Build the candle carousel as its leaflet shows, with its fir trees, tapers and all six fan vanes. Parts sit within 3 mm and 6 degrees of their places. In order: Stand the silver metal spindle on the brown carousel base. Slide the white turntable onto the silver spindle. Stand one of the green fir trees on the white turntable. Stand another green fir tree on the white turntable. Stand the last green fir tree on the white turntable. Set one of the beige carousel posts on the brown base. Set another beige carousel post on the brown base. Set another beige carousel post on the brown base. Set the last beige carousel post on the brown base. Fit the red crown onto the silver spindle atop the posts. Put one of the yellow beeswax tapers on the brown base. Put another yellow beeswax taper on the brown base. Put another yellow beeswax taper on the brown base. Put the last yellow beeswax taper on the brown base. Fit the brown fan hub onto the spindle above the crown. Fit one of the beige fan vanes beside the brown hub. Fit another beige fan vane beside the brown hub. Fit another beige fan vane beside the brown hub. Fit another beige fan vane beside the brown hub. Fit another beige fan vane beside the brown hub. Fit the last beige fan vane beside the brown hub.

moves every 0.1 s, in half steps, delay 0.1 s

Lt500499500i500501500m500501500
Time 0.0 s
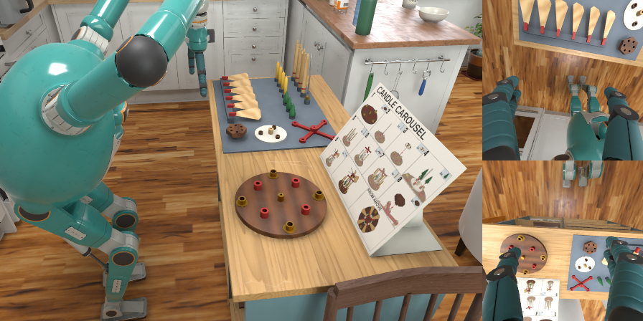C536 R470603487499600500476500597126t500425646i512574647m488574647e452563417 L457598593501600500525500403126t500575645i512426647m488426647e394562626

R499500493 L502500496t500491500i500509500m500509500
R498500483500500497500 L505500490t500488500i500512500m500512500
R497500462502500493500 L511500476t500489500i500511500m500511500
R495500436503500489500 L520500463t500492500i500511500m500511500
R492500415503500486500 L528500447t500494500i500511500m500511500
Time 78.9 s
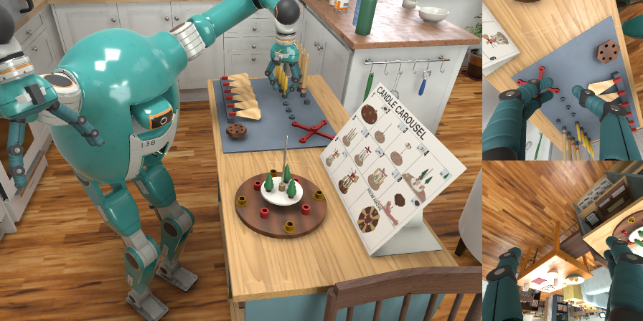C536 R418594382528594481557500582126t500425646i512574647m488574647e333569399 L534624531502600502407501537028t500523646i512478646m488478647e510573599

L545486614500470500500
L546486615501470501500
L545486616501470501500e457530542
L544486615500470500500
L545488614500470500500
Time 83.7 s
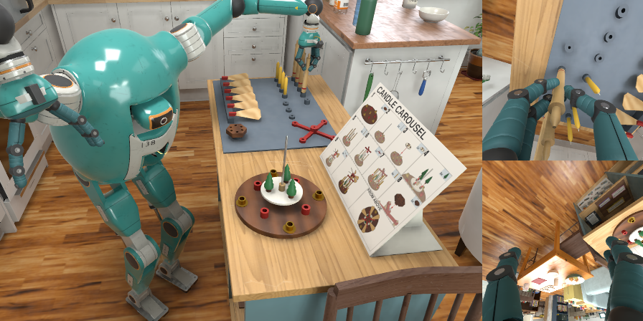C536 R418594382528594481557500582126t500425646i512574647m488574647e333569399 L564643609500600499408500461000t500508644i512487646m488499643e490586618

hold
Lm500502500
L500494500
L500488500
L500476500
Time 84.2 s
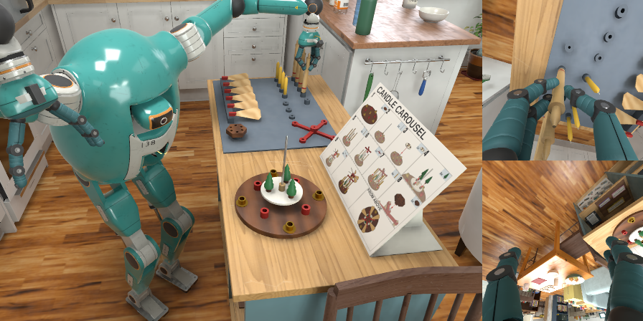C536 R418594382528594481557500582126t500425646i512574647m488574647e333569399 L564642610500600499408500461000t500508644i512487647m488499644e490586618

L500464497
L498454489
L498450474i500523489m500501499
L496452449
L493458422e514498492
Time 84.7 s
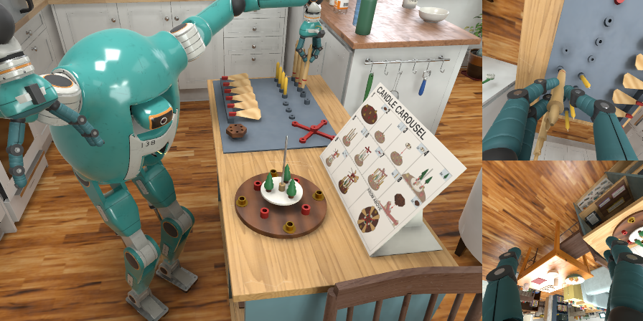C536 R418594382528594481557500582126t500425646i512574647m488574647e333569399 L563629602500600500408500461000t500508644i512487647m488498643e491584617

L490468398501502499500e517496489
L489476382e523490484
L488486375500500500500t500480488i500525487m500502500e532486476
L488488372t500477486i500527485m500504499
L487492374t500478487i500526486m500503500
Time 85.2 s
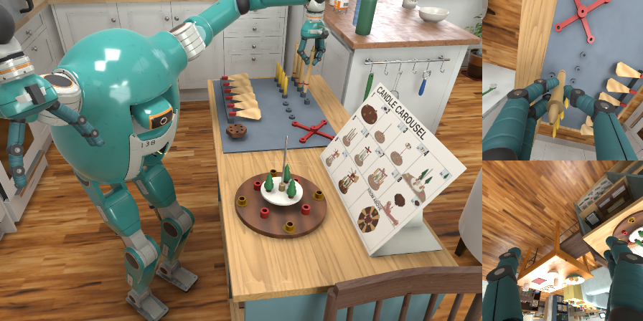C536 R418594382527594481557500582126t500425646i512574647m488574647e334569399 L560624569501600501408501462000t500508644i512487647m488498643e499581612

L487492374499500499500i500527485
L487494374i500527486
L487494374t500482490i500524488m500499501
L488496372499500499500e548466434
L488496372
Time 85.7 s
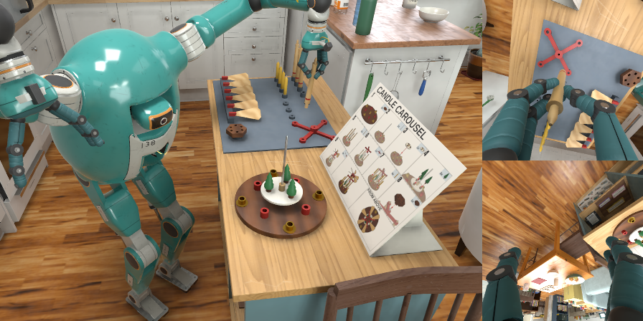C536 R418594382527594481557500582126t500425646i512574647m488574647e334569399 L557623538502600500408502462000t500508644i512487647m488498644e512573597

L487494374t500480488i500526486m500500501
L488498375t500481489i500525487m500499501
L489496374499500499500t500482490
L487496374
L487498374499500499500e525478395
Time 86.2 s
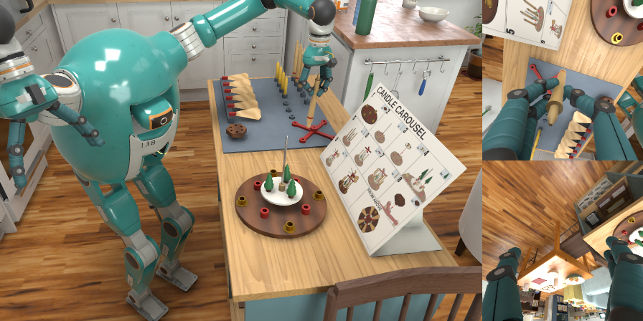C536 R418594382527594481557500582126t500425646i512574647m488574647e334569399 L553621500503600500408503462000t500508644i512487647m488498644e523566571

L487498374499500499500e519480387
L487496374t500480489i500526486e512486386
L487500374499500499500t500482490i500525487m500498502
L485502372499500496500
L484504373t500480488i500526485m500499501
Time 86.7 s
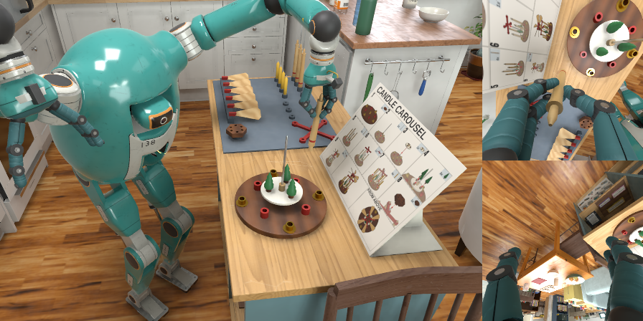C536 R418594382527594481557500582126t500425646i512574647m488574647e333569399 L550621468504600500408504462000t500508644i512487647m488498644e526564539

L481508376t500478487i500529484m500501500
L478514379497500497500t500475484i500531482m500504499
L476522389499500496500t500474483i500532481m500505498e465520391
L478530403499500496500m500504498e461524402
L482536427
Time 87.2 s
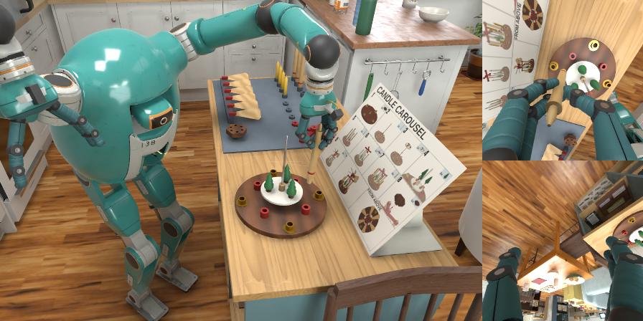C536 R418594382527594481557500582126t500425646i512574647m488574647e334569399 L544627435507600500408506461000t500507644i512487646m488499644e518570508

L488534454t500477486i500530482m500501500
L494530479499500499500t500478487i500530483m500500501
L497522494t500483490i500526485m500496502
L500514500
L501506501
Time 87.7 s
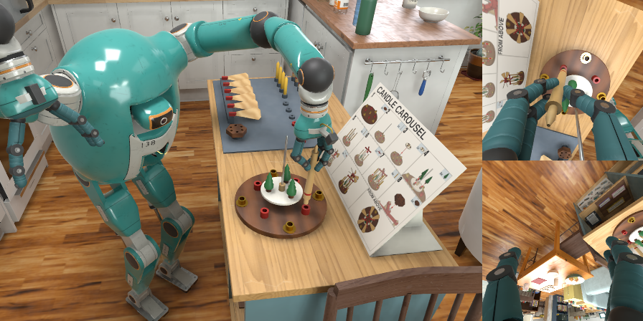C536 R418594382528594481557500582126t500425646i512574647m488574647e333569399 L542633431507600500408507461000t500507644i512486646m488498644e516574502

Li500527485
hold
L500500500
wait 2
L500502500
L500504500
L500506500
L501508501
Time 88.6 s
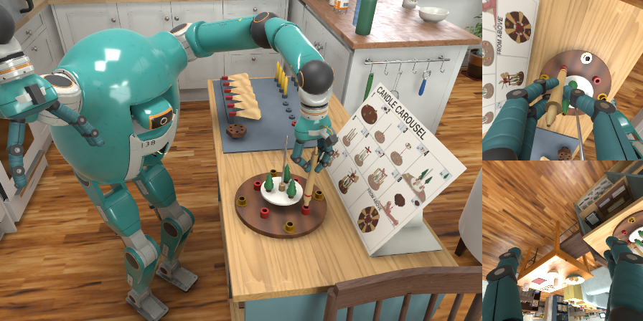C536 R418594382528594481557500582126t500425646i512574647m488574647e333569399 L542634431507600499408507461000t500507644i512486646m488498644e516574502

L501510501
L500510500
L500510500
L500510500
L500510500
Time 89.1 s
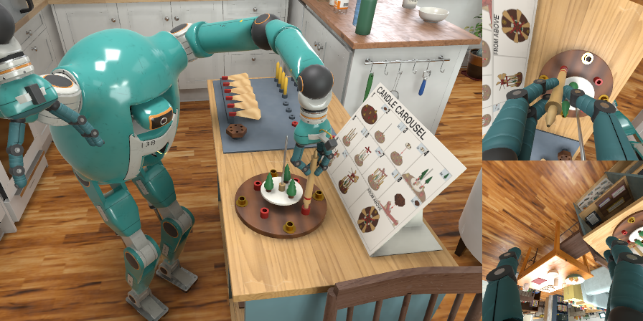C536 R418594382528594481557500582126t500425646i512574647m488574647e333569399 L543637431507600500408507461000t500507644i512486646m488498644e517576503

L499510499
L499510499500500497500
L497510500
L499510501
L500510500
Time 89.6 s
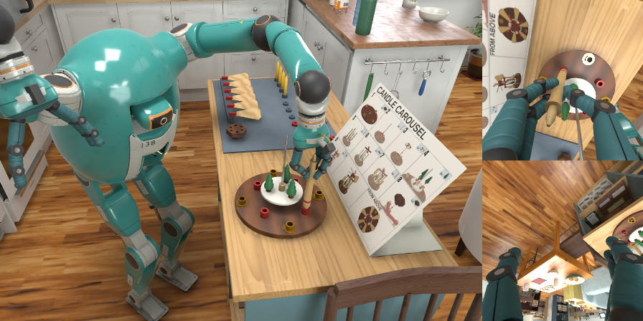C536 R418594382528594481557500582126t500425646i512574647m488574647e333569399 L542640431509600500408508461000t500507644i512486646m488498644e517576503

L500508500
L500506500
L500504500
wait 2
Lt500491496i500515493m500498501
Lt500501500i500501500m500501500
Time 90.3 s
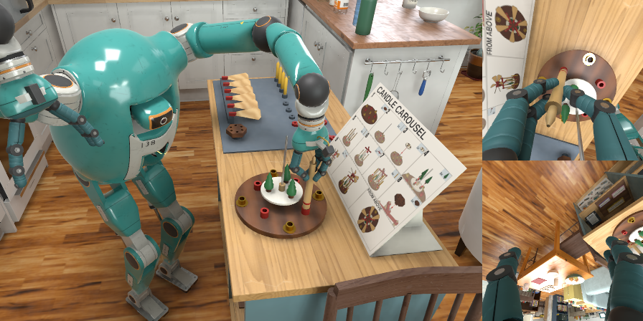C536 R418594382528594481557500582126t500425646i512574647m488574647e333569399 L542641431509600500408508461000t500508644i512486646m488498644e517577503

Lt500502500i500499500m500498500
Lt500502500i500498500m500496500
Lt500503500i500497500m500494501
L500502500t500509500i500493499m500485502
Lt500511501i500491499m500479503
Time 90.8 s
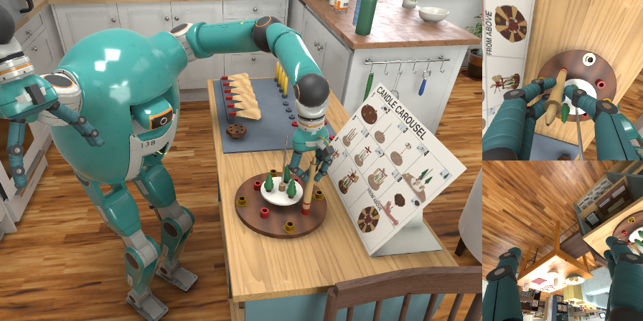C536 R418594382528594481557500582126t500425646i512574647m488574647e333569399 L542641431509600500408508461006t500512644i512481647m488496643e517577503

Lt500509501i500492499m500478503
Lm500484502
Li500502501m500497501
Lt500501500i500505500m500503500
Lt500501500i500505500
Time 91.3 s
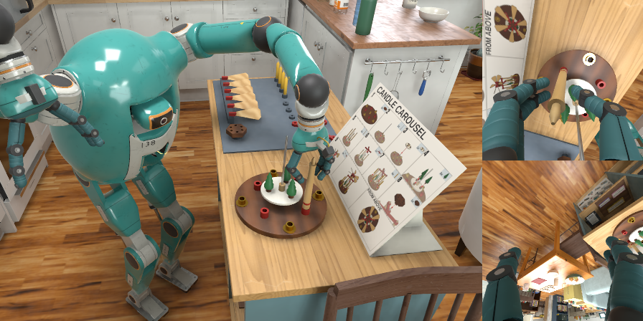C536 R418594382528594481557500582126t500425646i512574647m488574647e333569399 L542641431509600500408508461031t500522645i512474647m488474647e517577503

Lm500503500
hold
hold
hold
L500494500
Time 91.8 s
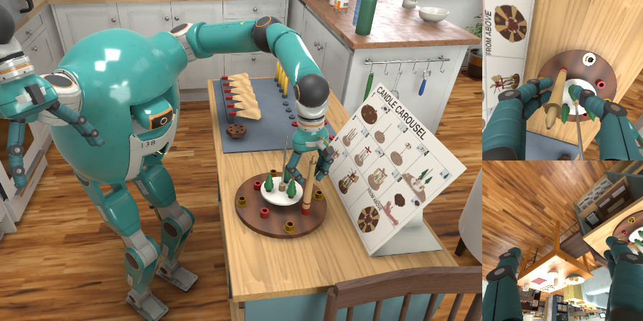C536 R418594382528594481557500582126t500425646i512574647m488574647e333569399 L542641431509600500408508461028t500523645i512477646m488478647e517577503

L500484500
L500470500
L500458500
L500446500
L500440503
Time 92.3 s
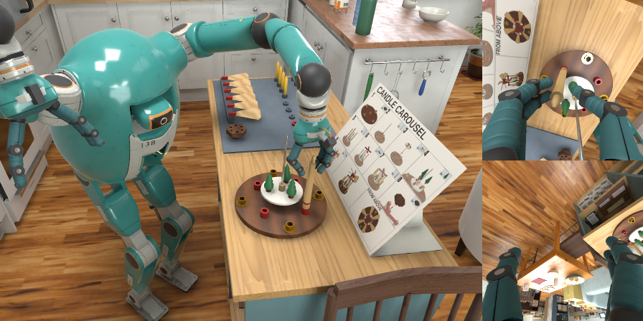C536 R418594382528594481557500582126t500425646i512574647m488574647e333569399 L542630431509600499408508461028t500523645i512477646m488478647e516573503

L502438517
L506438536
L510446564501496501500
L515456590501494501500
L518470611500494503500e531462613
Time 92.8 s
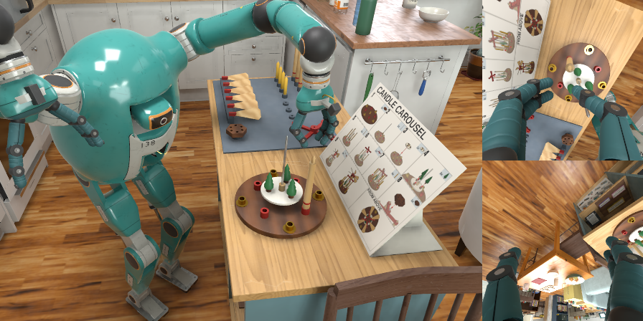C536 R418594382528594481557500582126t500425646i512574647m488574647e333569399 L544617444508600500409508459028t500523645i512477646m488478647e519564516

L518480622500494503500
L516488629500494503500
L516494629
L515496628503496503500
L513498629503494503500e494502617
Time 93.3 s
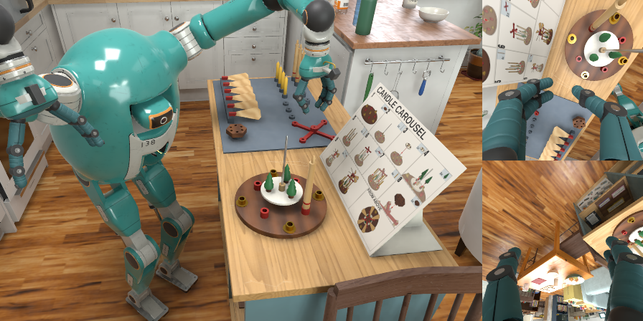C536 R418594382528594481557500582126t500425646i512574647m488574647e333568399 L549614482507600500411506455028t500523645i512477646m488478647e525560550

L513498629500494503500e486506617
L513498629500496503500
L513500629501496501500
L512502628501496501500
L512502628500496503500
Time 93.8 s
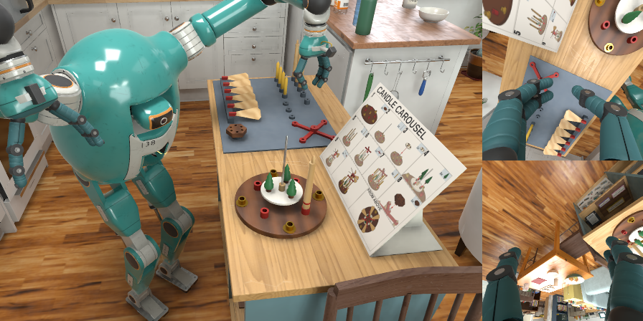C536 R418594382528594481557500582126t500425646i512574647m488574647e333569399 L552614514506600499413505451028t500523645i512477646m488478647e519565581

L513500629501494504500
L513500629
L513500629501496501500
L513502629501494501500
L512502628501494501500
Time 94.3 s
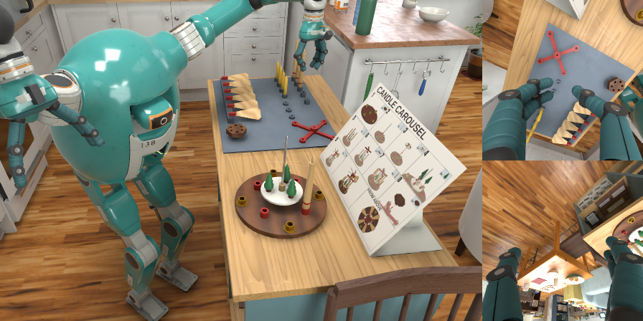C536 R418594382528594481557500582126t500425646i512574647m488574647e333569399 L555614553503600499415502447028t500523645i512477646m488478647e506576604

L512502628501496501500
L513502629501496501500e457530542
L515502628501496501500e462532535
L513504626501496501500e468522527
L512508628501494501500e468502521
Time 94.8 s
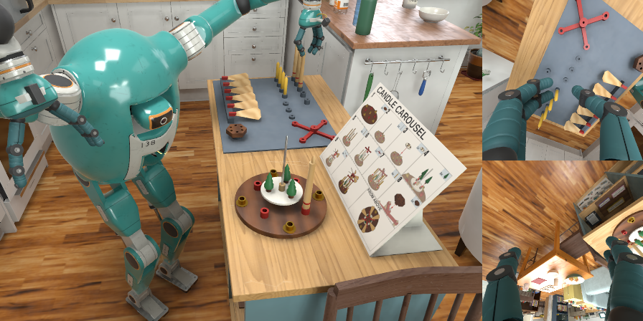C536 R418594382528594481557500582126t500425646i512574647m488574647e333569399 L558615584502600499417501444028t500523645i512477646m488478647e495583615

L513508629501494501500e468488516
L513512626501496501500
L512520619501496501500
L510528599501494501500
L508530574
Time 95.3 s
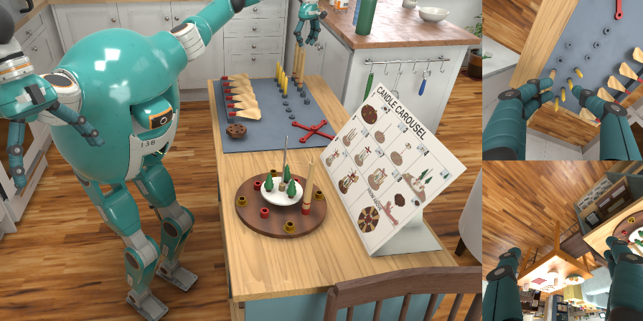C536 R418594382528594481557500582126t500425646i512574647m488574647e333569399 L561620619499600499421499439028t500523645i512477646m488478647e490582617

L505524544501498499500
L503516521
hold
L501502501
hold
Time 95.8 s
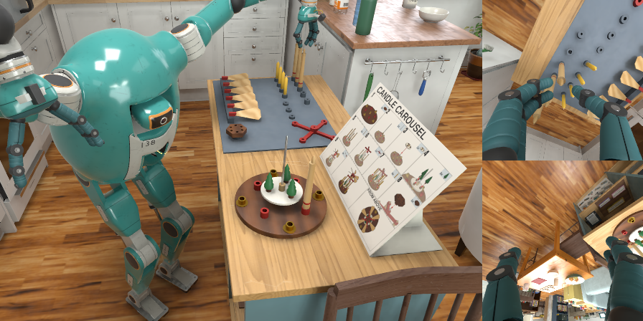C536 R418594382528594481557500582126t500425646i512574647m488574647e333569399 L562623623500600500421500439028t500523645i512477646m488478647e490582617

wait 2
L500508497
L500518497
L500530500
L499542501
L499552501e495512507
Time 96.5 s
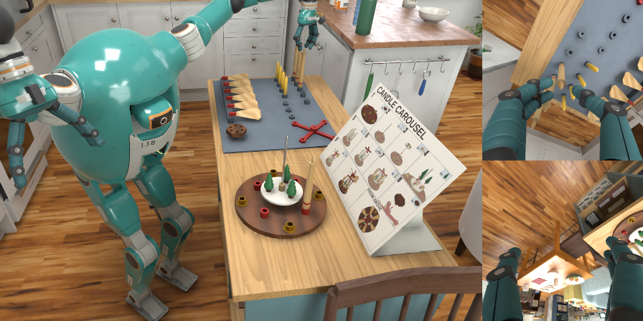C536 R418594382528594481557500582126t500425646i512574647m488574647e333569399 L562630623500600500421500439028t500523645i512477646m488478647e489582618

L500556500
L501552499500500500500
L500546500
L500532500
L500520500
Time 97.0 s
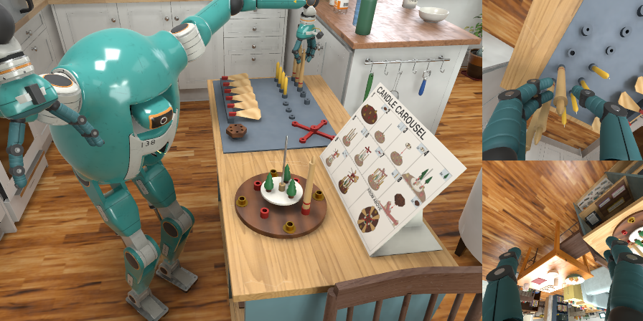C536 R418594382528594481557500582126t500425646i512574647m488574647e333569399 L562642623499600500421499439028t500523645i512477646m488478647e488584619

hold
L500502500
Lt500496500i500503500m500504500
Li500504500m500505500
Lt500496500i500504500m500505500
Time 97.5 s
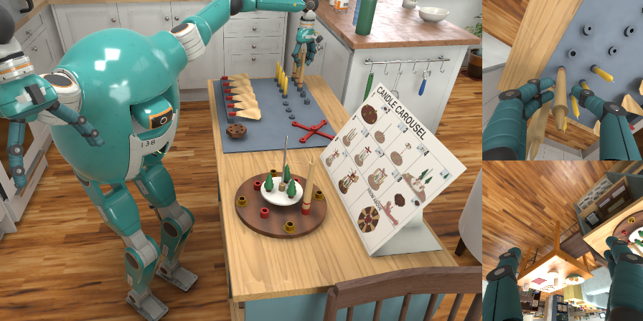C536 R418594382528594481557500582126t500425646i512574647m488574647e333569399 L562644623500600500421500439023t500520645i512480646m488481647e488584619

Lt500496500i500504500m500505500
Lt500496500i500504500m500505500
Lt500496500i500504500m500505500
Lt500496500i500504500m500505500
Lt500496500i500504500m500505500
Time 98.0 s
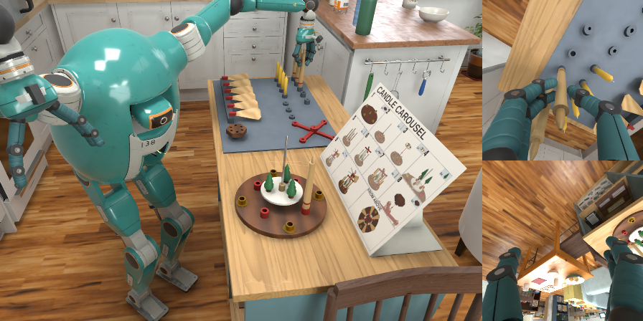C536 R418594382528594481557500582126t500425646i512574647m488574647e333569399 L562644623500600500421500439011t500514645i512485646m488488647e488584619

Lt500496500i500504500m500506500
Lt500501500i500502500m500501499
Lt500489495i500508497m500508496
Lt500478488i500516492m500516491
Lt500471482i500523488m500522488
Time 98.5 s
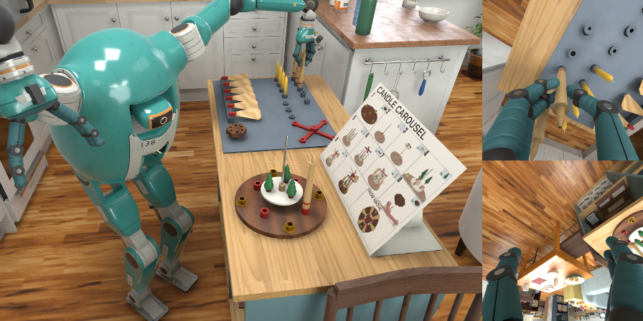C536 R418594382528594481557500582126t500425646i512574647m488574647e333569399 L562644623500600500421500439003t500511644i512488646m488494645e488584619

Lt500473484m500518491
Lt500477487i500525488m500507498
Lt500483491i500521491m500499502
hold
Li500521490
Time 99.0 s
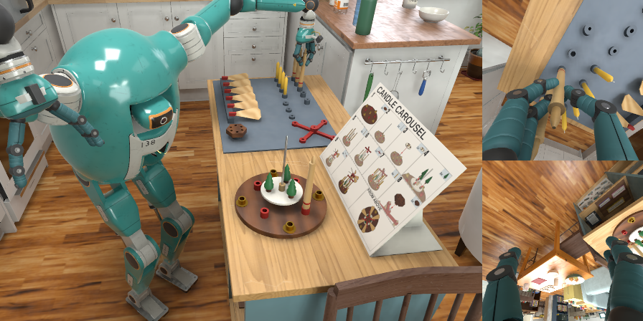C536 R418594382528594481557500582126t500425646i512574647m488574647e333569399 L562643623500600500421500439000t500509644i512486646m488501643e488584619

L499494501
L499488501
L500476500
L500464497
L498454489
L495450477i500522490m500499501e500502500
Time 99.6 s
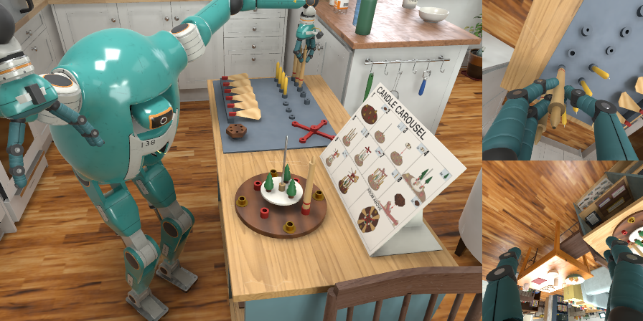C536 R418594382528594481557500582126t500425646i512574647m488574647e333569399 L562637623500600500421500439000t500508644i512486646m488500643e488583619

L489450453
L482456427
L475464403
L470472388500500500500t500481489i500525487m500501500e499502501
L466480381t500478487i500527485m500503499e504504499
